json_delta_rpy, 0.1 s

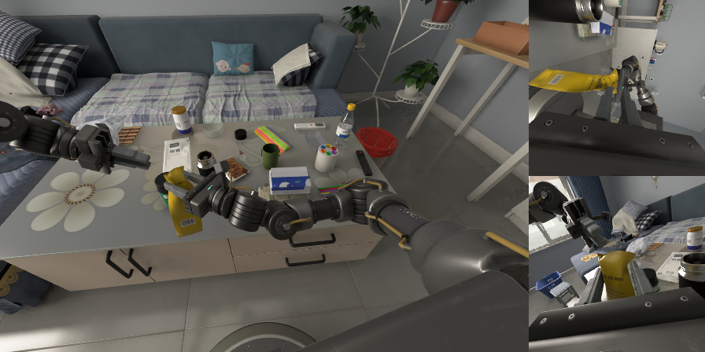R 543 80 711, 70 72 0, 71 -69 -10, 43. L 574 142 765, -28 -90 -34, -21 -29 93, 16. Base. Camera 127 -23 1101, 67 -21 -71, -30 -96 0

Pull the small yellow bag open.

{"right": {"grip": 0.34}, "left": {"position": {"x": -0.1, "y": -0.6, "z": 0.3}, "rotation": {"roll": 0.4, "pitch": -0.1, "yaw": 0.0}}}
